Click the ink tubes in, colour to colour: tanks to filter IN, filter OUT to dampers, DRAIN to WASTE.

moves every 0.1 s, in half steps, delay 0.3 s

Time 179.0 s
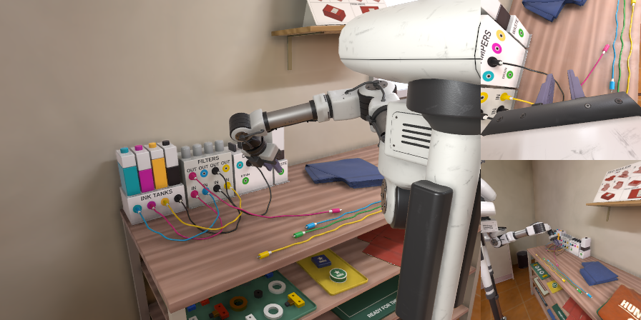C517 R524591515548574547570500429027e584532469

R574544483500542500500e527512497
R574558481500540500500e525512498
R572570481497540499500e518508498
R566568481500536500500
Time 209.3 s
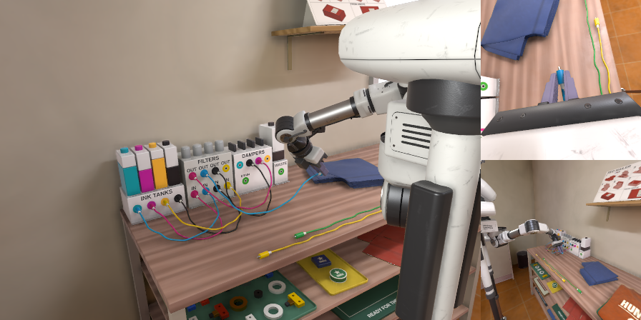C517 R558595521554574540560500420013e604526460

R443498526501460502500
R443500524500460500500e498510505
R442500522500460500500e502534512
R443500524500460500500e504536511
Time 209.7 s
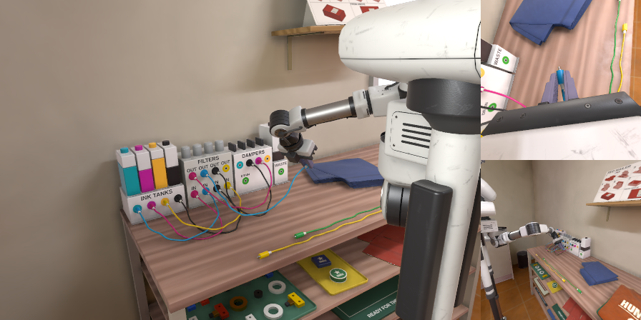C517 R547592526540575553580500440013e604530461

R443502524501460502500
R442500522501460502500
R442500522500460500500
R442500522500460500500
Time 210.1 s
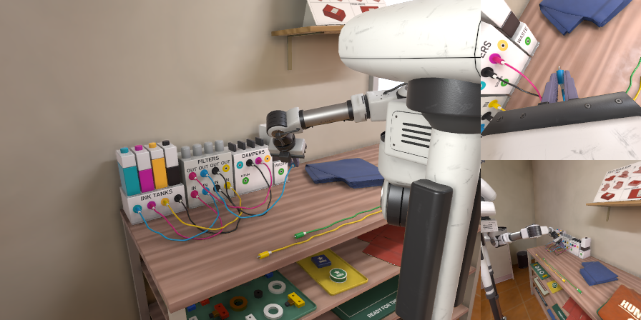C517 R535592531524575562594499465013e604535463

R441502520500460500500
R443502520501462502500
R443502520501460502500
R441504520500460500500
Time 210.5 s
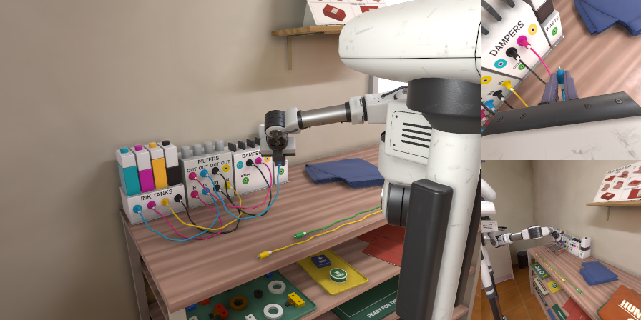C517 R523592536506575566600499492013e603537464

R441506518500460500500
R441506518500460500500
R443508520501462502500
R445516525499466503500
